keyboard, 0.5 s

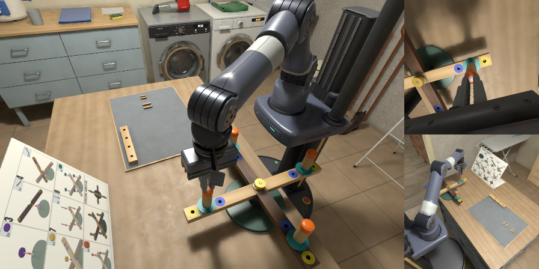R 22 451 317, 0 100 0, -92 0 -39, 9. Base. Camera 636, 1 67 74, 100 -2 0

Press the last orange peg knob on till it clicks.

> a4 f10 s2 i1 l3
